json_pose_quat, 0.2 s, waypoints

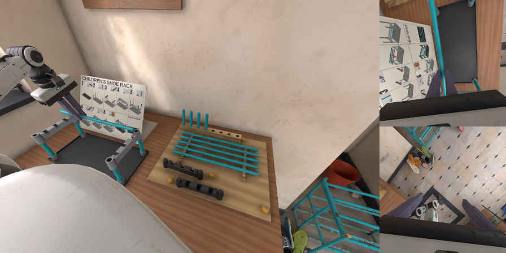R 300 -420 266, 0 0 -100, -57 -82 0, 128. L 233 760 192, 19 7 -98, -92 -35 -20, 13. Base. Head 40 40. Camera 135 55 574, 59 49 -64, 64 -77 0
{"right": {"position": [0.300, -0.420, 0.266], "rotation": [0.002, -0.954, 0.299, -0.001], "gripper": 0.128}, "left": {"position": [0.233, 0.760, 0.192], "rotation": [0.083, -0.819, 0.565, -0.059], "gripper": 0.013}, "base": [0.000, 0.000, 0.000], "head": [0.699, 0.696]}

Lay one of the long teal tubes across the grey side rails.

{"left": {"position": [0.224, 0.768, 0.173], "rotation": [0.084, -0.819, 0.564, -0.059], "gripper": 0.000}, "head": [0.696, 0.696]}
